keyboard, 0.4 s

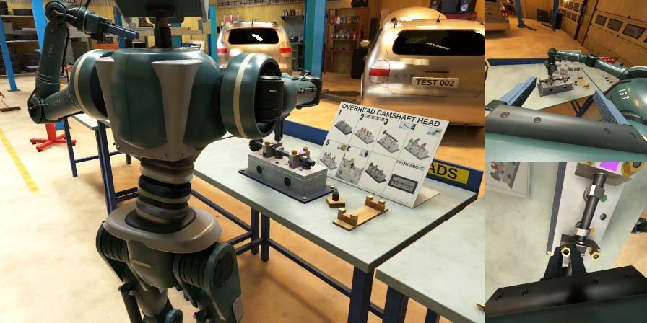R 136 398 1344, 0 100 0, -44 0 -90, 16. L -329 23 1158, 94 31 16, 17 0 -99, 110. Base. Camera 554, 0 35 94, 100 1 0

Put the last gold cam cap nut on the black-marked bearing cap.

R> w1 e27 z15
